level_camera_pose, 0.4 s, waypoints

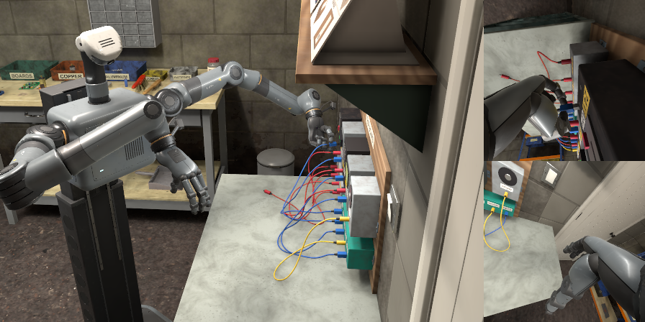R -156 660 1124, 0 100 0, 73 0 -68, 96, tips 17 -13 122, 29 106 123, 6 107 125, -18 107 121. L 312 801 1714, 38 7 -92, 24 -97 2, 1, tips 16 -34 107, 25 -57 110, 6 -45 63, -14 -43 56. Base. Camera 1002, -1 45 89, 100 3 0
R461665531500600500573500432096t500500500i500500500m500500500r500500500 L578700678538507408524403502001t500500500i500500500m500500500r500500500 B500500500

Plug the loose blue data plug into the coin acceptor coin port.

L579700679538507408524403503000t503491496i499510494r500501500
